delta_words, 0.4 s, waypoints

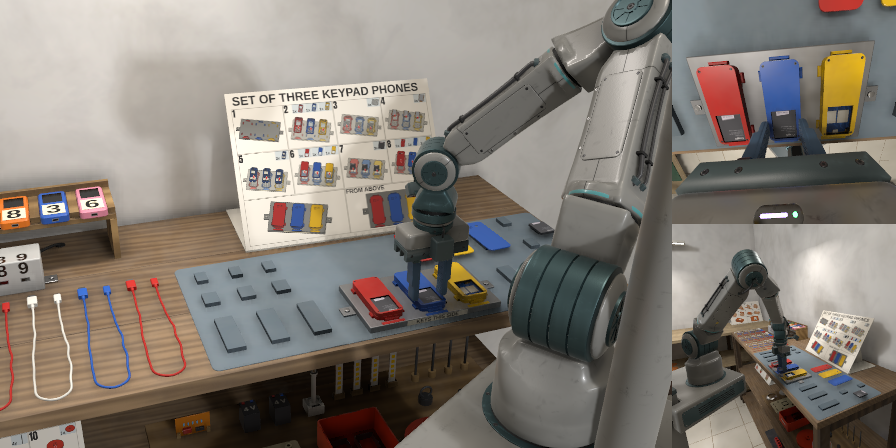R 164 678 1130, 0 100 1, 93 -1 37, 41. Base. Camera 716, 1 44 90, 100 -2 0

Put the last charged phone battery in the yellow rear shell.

R right 14 up 22 away 16 B500500500
